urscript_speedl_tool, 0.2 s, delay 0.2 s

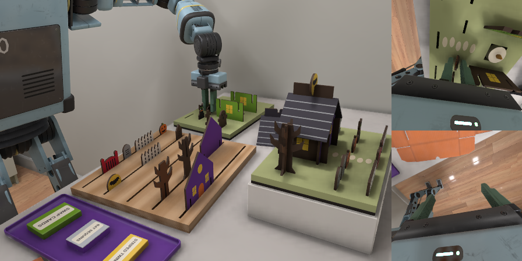R -647 178 352, 0 100 0, -67 0 -74, 110. L 27 394 1101, 0 100 0, 80 0 -60, 18. Base. Camera 1235, -2 40 92, 100 5 0

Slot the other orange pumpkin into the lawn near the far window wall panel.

speedl(in_tool([0.000, 0.000, 0.000, 0.00, 0.00, 0.00]), a=5) # right
rq_move(0) # right
speedl(in_tool([-0.035, -0.005, -0.183, -0.01, 0.01, 0.49]), a=5) # left
rq_move(204) # left
set_base([0.000, 0.000, 0.00])
